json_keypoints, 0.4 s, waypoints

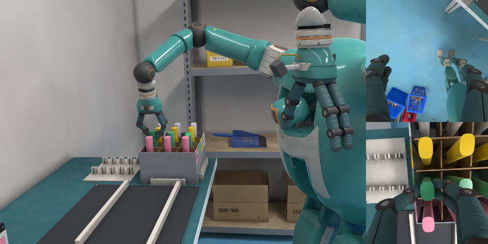R 450 -402 149, -13 -23 -96, -87 49 0, 17, tips 0 -17 145, 12 17 147, -12 17 146. L 360 357 316, 0 0 -100, 0 -100 0, 126, tips 0 75 145, 12 -74 147, -12 -74 147. Base. Camera 785 900 497, -32 -92 -23, -94 34 -5
{"right": {"points": [465.9, -374.3, 264.6, 466.2, -411.0, 148.9, 434.0, -392.8, 148.9], "thumb": [0.0, -17.3, 144.9], "index": [11.5, 16.7, 146.5], "middle": [-11.5, 16.9, 145.9]}, "left": {"points": [359.5, 357.7, 436.2, 359.5, 284.4, 316.3, 359.5, 430.5, 316.0], "thumb": [0.0, 75.1, 145.4], "index": [11.5, -74.0, 146.6], "middle": [-11.5, -74.0, 146.6]}, "base": [0.0, 0.0, 0.000]}

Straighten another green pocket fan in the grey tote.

{"right": {"points": [466.2, -375.8, 263.1, 459.8, -408.1, 147.2, 440.6, -397.2, 147.3], "thumb": [0.0, -11.3, 142.9], "index": [11.5, 10.7, 144.5], "middle": [-11.5, 12.6, 144.8]}, "left": {"points": [359.0, 357.6, 436.2, 359.1, 284.3, 316.3, 359.1, 430.4, 316.0]}, "base": [0.2, 0.1, 0.000]}
